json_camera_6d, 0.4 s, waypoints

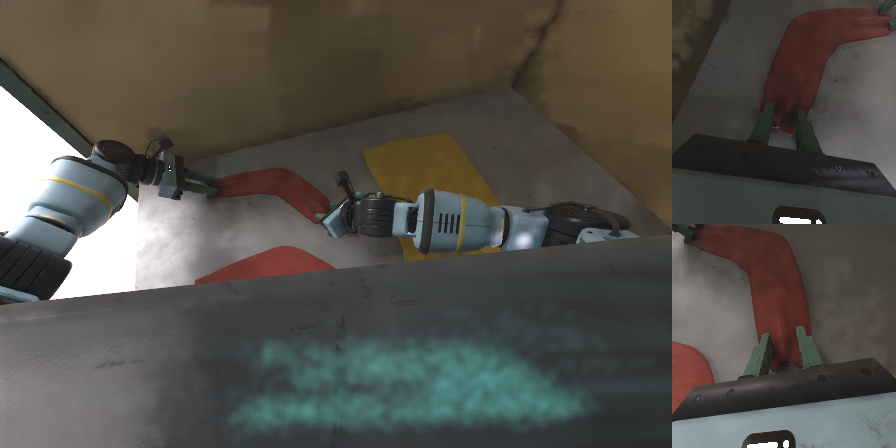R -27 -30 667, -51 -9 86, 69 -63 35, 34. L -344 -106 711, 67 13 73, 34 82 -46, 28. Base. Camera 1381, 0 -50 -87
{"right": {"position": [-0.027, -0.030, 0.667], "rotation": [-0.514, -0.769, -0.380, 0.693, -0.633, 0.345], "gripper": 0.034}, "left": {"position": [-0.344, -0.106, 0.711], "rotation": [0.661, -0.559, -0.501, 0.342, 0.818, -0.462], "gripper": 0.028}, "base": [0.000, 0.000, 0.000]}

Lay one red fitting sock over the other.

{"right": {"position": [-0.025, -0.029, 0.671], "rotation": [-0.520, -0.765, -0.379, 0.691, -0.638, 0.339], "gripper": 0.014}, "left": {"position": [-0.345, -0.105, 0.713], "rotation": [0.665, -0.561, -0.493, 0.342, 0.816, -0.467], "gripper": 0.010}, "base": [0.000, 0.000, 0.000]}
